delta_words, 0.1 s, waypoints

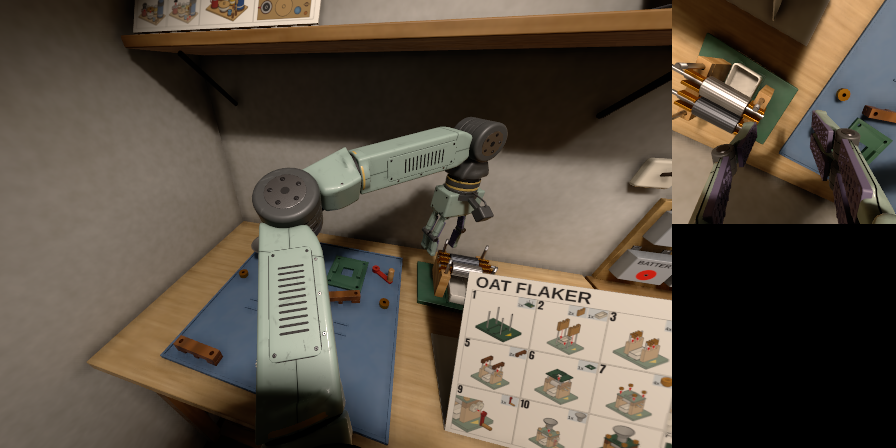R 261 345 433, 0 100 1, -97 0 -25, 57. Base. Camera 551, 0 56 83, 100 0 0

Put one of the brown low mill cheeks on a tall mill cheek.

R left 60 down 10 ccw 18 close 8 B500500500
